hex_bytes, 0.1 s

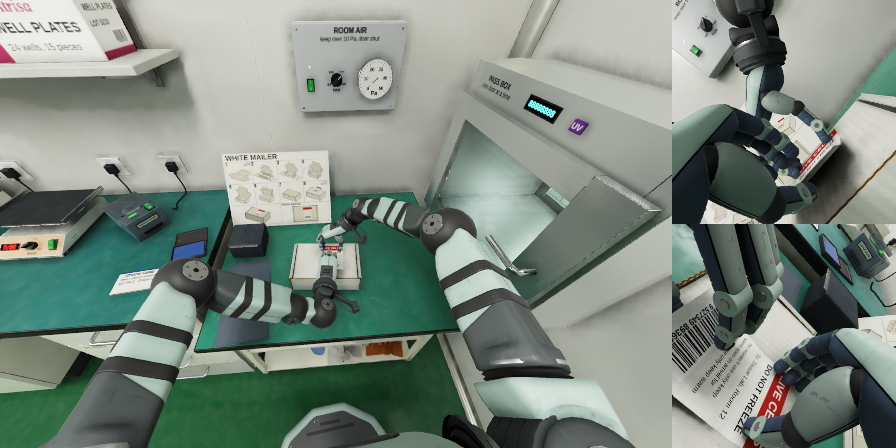R -17 617 486, -2 100 -6, -100 -1 8, 43, tips 13 11 105, 18 68 106, 4 66 105, -10 68 102. L -14 602 411, 0 76 64, -6 64 -76, 24, tips 13 -20 104, 18 -57 106, 4 -57 105, -11 -54 102. Base. Camera 1493, 0 71 70, 100 0 0

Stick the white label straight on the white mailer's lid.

8008008008008008006E0800800800800800800800800800800800800800800800800800800ABC7FE7DB808800800800800800800800800800800800800
